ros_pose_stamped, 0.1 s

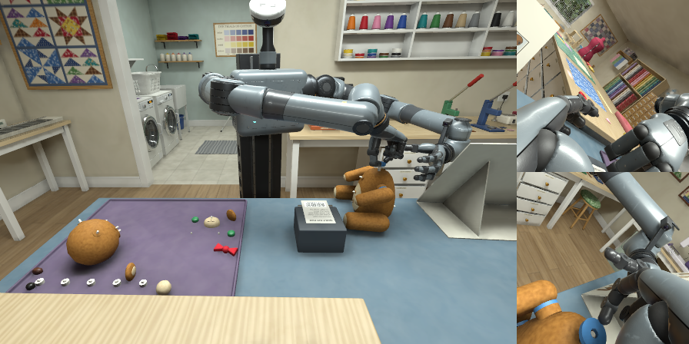R 503 221 177, 9 7 -99, -18 98 6, 13, tips 18 26 108, 26 65 110, 6 45 63, -14 43 57. L 512 276 207, -34 -94 0, -94 34 0, 96, tips 17 31 112, 31 -123 112, 6 -124 114, -20 -124 110. Base. Camera 1067 -293 469, -88 22 -42, 24 97 -2
right_pose: {position: {x: 0.5031, y: 0.2213, z: 0.1773}, orientation: {x: -0.088, y: 0.994, z: 0.033, w: 0.047}}
right_gripper: {position: 0.0127}
right_thumb: {thumb_x: 0.0175, thumb_y: 0.0256, thumb_z: 0.1083}
right_index: {index_x: 0.0255, index_y: 0.0646, index_z: 0.1096}
right_middle: {middle_x: 0.0056, middle_y: 0.0451, middle_z: 0.0632}
right_ring: {ring_x: -0.0135, ring_y: 0.0426, ring_z: 0.0567}
left_pose: {position: {x: 0.5123, y: 0.2759, z: 0.2071}, orientation: {x: 0.407, y: -0.580, z: 0.406, w: 0.578}}
left_gripper: {position: 0.0960}
left_thumb: {thumb_x: 0.0166, thumb_y: 0.0309, thumb_z: 0.1120}
left_index: {index_x: 0.0310, index_y: -0.1232, index_z: 0.1122}
left_middle: {middle_x: 0.0056, middle_y: -0.1243, middle_z: 0.1137}
left_ring: {ring_x: -0.0198, ring_y: -0.1239, ring_z: 0.1101}
base: {forward: 0.0000, left: 0.0000, turn_left: 0.000}

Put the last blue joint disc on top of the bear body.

right_pose: {position: {x: 0.5033, y: 0.2215, z: 0.1721}, orientation: {x: -0.088, y: 0.994, z: 0.033, w: 0.047}}
right_gripper: {position: 0.0000}
right_thumb: {thumb_x: 0.0185, thumb_y: 0.0366, thumb_z: 0.1033}
right_index: {index_x: 0.0246, index_y: 0.0534, index_z: 0.1045}
right_middle: {middle_x: 0.0056, middle_y: 0.0451, middle_z: 0.0631}
right_ring: {ring_x: -0.0135, ring_y: 0.0426, ring_z: 0.0566}
left_pose: {position: {x: 0.5124, y: 0.2761, z: 0.2069}, orientation: {x: 0.407, y: -0.580, z: 0.406, w: 0.577}}
left_thumb: {thumb_x: 0.0165, thumb_y: 0.0303, thumb_z: 0.1119}
left_index: {index_x: 0.0311, index_y: -0.1235, index_z: 0.1123}
left_middle: {middle_x: 0.0056, middle_y: -0.1247, middle_z: 0.1129}
left_ring: {ring_x: -0.0201, ring_y: -0.1235, ring_z: 0.1103}
